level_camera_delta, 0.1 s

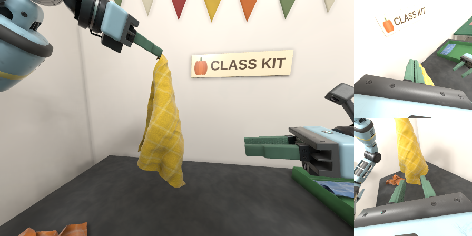R 154 93 233, -86 17 47, 48 0 88, 40. L -54 -125 326, 71 25 66, 51 46 -73, 1. Base. Head 9 9. Camera 374, 0 15 99, 100 0 0

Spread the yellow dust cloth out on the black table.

R500500500 L502500502490489490499 B500500500
